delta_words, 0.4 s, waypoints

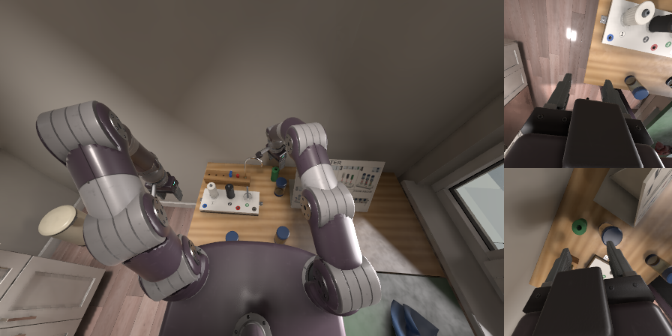R 127 714 562, 14 99 10, 60 0 -80, 68. L -331 657 337, 0 100 1, 100 1 -7, 60. Base. Camera 938, 0 81 59, 100 0 0

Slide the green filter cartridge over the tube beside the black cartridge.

R right 15 down 47 away 38 ccw 14 L right 0 B500500500
